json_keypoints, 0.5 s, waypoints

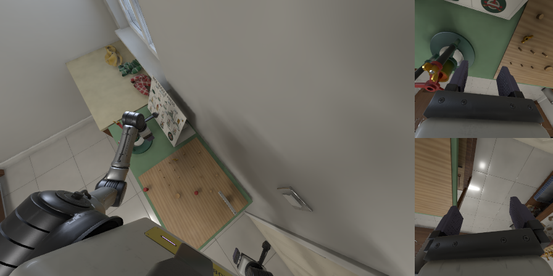R 50 -250 203, 0 0 -100, 0 -100 0, 94. L 339 485 215, 0 1 -100, -41 -91 -1, 58. Base. Head 27 68. Camera 211 26 961, 33 17 -93, 46 -89 0
{"right": {"points": [50.1, -249.4, 322.6, 50.0, -192.7, 202.4, 50.0, -306.7, 202.7]}, "left": {"points": [339.6, 484.1, 335.5, 323.4, 449.2, 215.3, 355.3, 520.6, 215.7]}, "base": [0.0, 0.0, 0.000], "head": [0.476, 1.186]}

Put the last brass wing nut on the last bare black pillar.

{"right": {"points": [50.1, -249.7, 322.8, 50.1, -193.0, 202.7, 50.0, -307.0, 202.9]}, "left": {"points": [321.5, 381.6, 259.0, 325.8, 343.3, 138.9, 316.0, 420.8, 139.2]}, "base": [0.0, 0.1, 0.000]}
